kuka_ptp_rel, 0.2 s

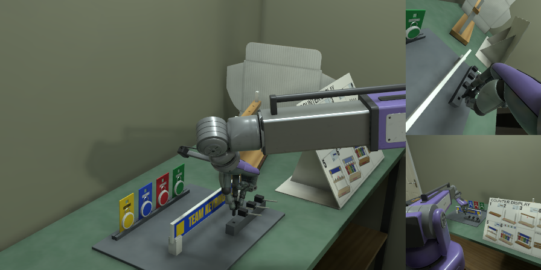R joints -32 83 192 -29 -106 119, 612 248 90, -8 0 -100, 0 -100 0, 10, tips 15 34 122, 24 60 122, 7 58 123, -8 28 65, -17 31 56. Torso joints 694. Base. Camera 79 1247 697, 50 -79 -36, -84 -54 2

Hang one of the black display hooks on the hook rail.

PTP_REL {A1 1.47, A2 2.08, A3 -4.6, A4 -1.23, A5 -0.66, A6 -3.37}
GRIP(0.0)
